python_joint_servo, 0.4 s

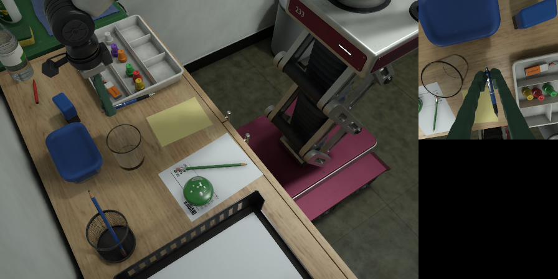R joints 11 64 5 63 -6 55 -5, 694 -101 109, -4 0 -100, 0 -100 0, 8. Torso joints 291. Camera 785 486 799, -29 -46 -84, -84 54 0
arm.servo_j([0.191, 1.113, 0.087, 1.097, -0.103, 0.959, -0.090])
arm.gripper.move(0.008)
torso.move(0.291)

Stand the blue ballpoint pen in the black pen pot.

arm.servo_j([0.085, 0.891, 0.068, 1.435, -0.107, 0.544, 0.028])
arm.gripper.move(0.000)
